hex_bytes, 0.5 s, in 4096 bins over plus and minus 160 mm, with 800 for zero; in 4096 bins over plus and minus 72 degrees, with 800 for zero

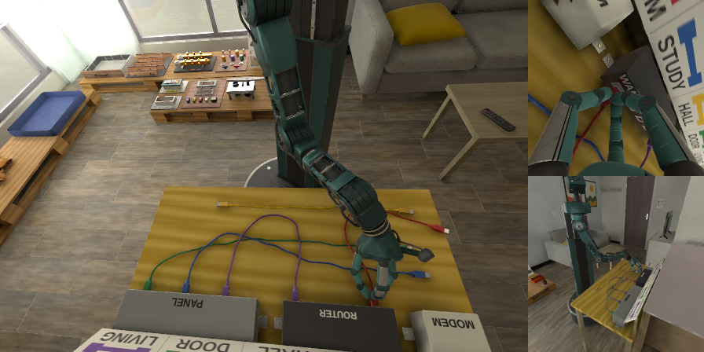R 195 637 90, -9 62 -78, -90 -39 -20, 4, tips 0 -16 151, 0 0 148, -13 7 151. Base. Camera 684, -8 82 57, 100 10 0

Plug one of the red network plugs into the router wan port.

858827872800800800FFF80082E7DB7CF7E67D78427E57C2800800800
